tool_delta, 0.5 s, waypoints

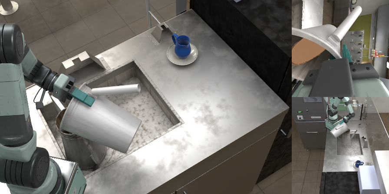R -266 1051 690, 84 39 -39, 35 -92 -16, 17. Camera 1385, -6 83 56, 100 8 0

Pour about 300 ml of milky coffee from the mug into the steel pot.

R500503493493500500483
